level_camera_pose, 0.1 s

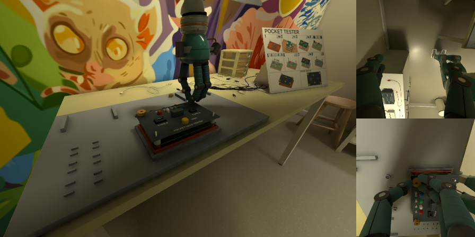R 38 130 339, 2 100 -2, 55 -3 -84, 9, tips 0 -14 145, 12 12 146, -12 12 146. L -557 -180 -146, 0 100 0, 86 0 52, 126, tips 0 75 145, 12 -74 147, -12 -74 147. Base. Head -31 31. Camera 206, 0 51 86, 100 0 0
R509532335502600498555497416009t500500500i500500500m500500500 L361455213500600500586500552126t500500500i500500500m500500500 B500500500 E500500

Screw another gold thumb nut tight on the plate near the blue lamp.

R510532335501600497506497400000t500510496i500494498m500493497 E501500
